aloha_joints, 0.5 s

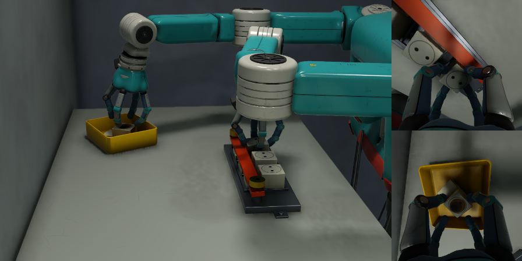R joints 95 17 -68 31 79 -85 -132, 668 -119 61, 18 -2 -98, -95 27 -18, 51, tips 0 -32 123, 32 0 123, 0 32 123, -32 0 123. L joints 93 27 -71 108 -91 92 106, 361 3 54, 4 0 -100, 99 12 4, 41, tips 0 27 123, 27 0 123, 0 -27 123, -27 0 123. Torso joints 335. Base. Camera 448 1200 508, 4 -94 -34, -100 -4 0
[1.617, 0.465, -1.231, 1.878, -1.582, 1.605, 1.851, 0.32, 0.000, 0.027, 0.123, 0.027, 0.000, 0.123, 0.000, -0.027, 0.123, -0.027, 0.000, 0.123, 1.660, 0.305, -1.184, 0.534, 1.386, -1.483, -2.307, 0.41, 0.000, -0.032, 0.123, 0.032, 0.000, 0.123, 0.000, 0.032, 0.123, -0.032, 0.000, 0.123, 0.335, 0.000, 0.000, 0.000]

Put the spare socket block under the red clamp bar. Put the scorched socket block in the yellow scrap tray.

[1.632, 0.457, -1.260, 1.935, -1.655, 1.603, 1.919, 0.20, 0.000, 0.012, 0.117, 0.006, 0.000, 0.113, 0.000, -0.004, 0.114, -0.004, 0.000, 0.113, 1.693, 0.307, -1.170, 0.520, 1.389, -1.515, -2.317, 0.41, 0.000, -0.033, 0.123, 0.033, 0.000, 0.123, 0.000, 0.032, 0.123, -0.032, 0.000, 0.123, 0.335, 0.000, 0.000, 0.000]
